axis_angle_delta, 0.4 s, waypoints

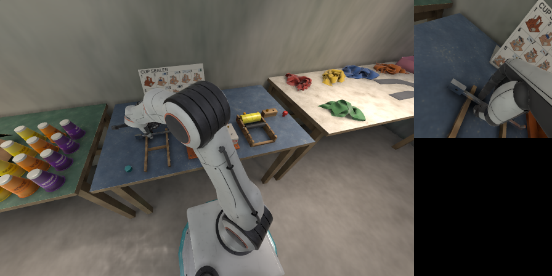R 648 323 25, 3 0 -100, 100 -1 3, 6, tips 21 47 177, 22 86 178, 9 62 106, -14 57 94, -30 55 85. Base. Head -15 50. Camera 16 138 658, 62 -17 -77, -26 -97 0

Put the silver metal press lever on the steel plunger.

position: -0.1 -0.1 0.1; gripper: 0.0; thumb: 0.0 0.5 0.0; index: 0.0 -0.5 0.0; middle: 0.0 0.0 0.0; ring: 0.0 0.0 0.0; little: 0.1 0.0 0.0
base: 0.0 0.0 0.0
head: 0.1 -0.1
